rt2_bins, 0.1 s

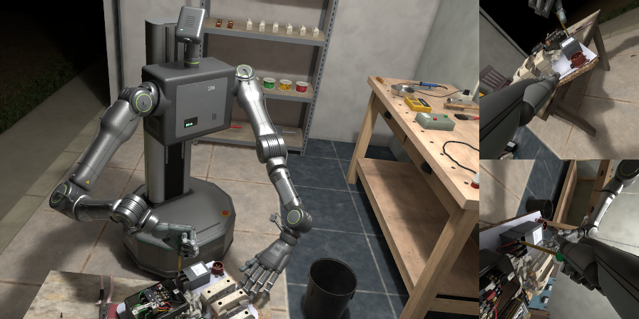R 679 -416 158, 86 -6 -51, 1 99 -10, 0, tips 78 114 95, 27 51 82, 6 52 72, -15 52 64, -35 51 54. L 749 -156 -3, 2 -7 -100, -10 99 -7, 35, tips 66 -123 88, 32 -170 115, 5 -182 121, -21 -172 116, -48 -146 102. Camera 1314 -893 1015, -61 60 -51, 65 75 10

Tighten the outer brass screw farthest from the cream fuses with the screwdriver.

0 127 124 128 128 128 114 255 128 128 128 128 128 128 128 128 128 128 128 128 128 128 128 128 128 128 128 128 128 209 128 128 128 128 128 128 128 128 128 128 128 128 128 128 128
